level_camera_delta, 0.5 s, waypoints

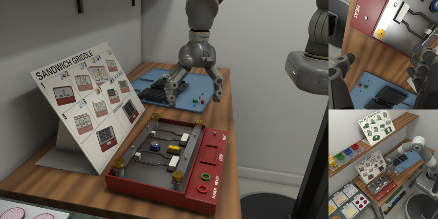R 103 303 758, 0 100 1, -99 0 -16, 128, tips 0 -77 176, 30 74 178, 0 74 178, -30 73 178. Base. Camera 1301, 1 42 91, 100 -3 0

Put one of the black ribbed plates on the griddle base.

R451506623500450500486t500510501i500494500m500494500r500494500
